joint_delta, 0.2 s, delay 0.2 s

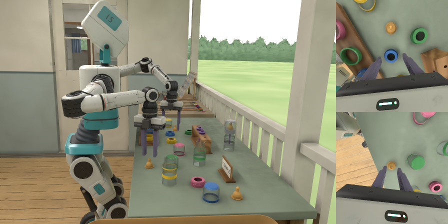R joints 105 115 -101 127 -94 96 -44, 236 -488 66, 0 0 -100, 83 -57 1, 39. L joints 108 -3 -118 79 116 -67 136, 453 -49 47, 0 1 -100, 91 -42 0, 78. Torso joints 328. Base. Camera 24 -1574 493, 25 94 -21, 97 -25 2

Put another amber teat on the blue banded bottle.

R491501485499489479499500 L488502495504493512508500 B500500500
